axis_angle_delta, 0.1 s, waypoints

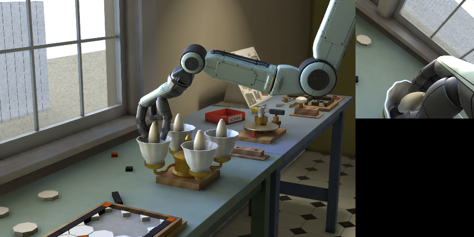R 634 -168 959, 0 -1 -100, 81 -59 0, 36, tips 19 29 148, 31 84 150, 8 83 149, -13 48 80. Base. Camera 712 1388 1377, -9 -97 -23, -100 10 0

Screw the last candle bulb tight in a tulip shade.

position: 0.0 -0.2 0.1; rotation: 0.01 -0.01 1.00 33.8; gripper: 3.4; thumb: 0.0 0.1 -0.1; index: 0.0 -0.1 0.0; ring: 0.0 0.0 0.0
base: 0.0 0.0 0.0
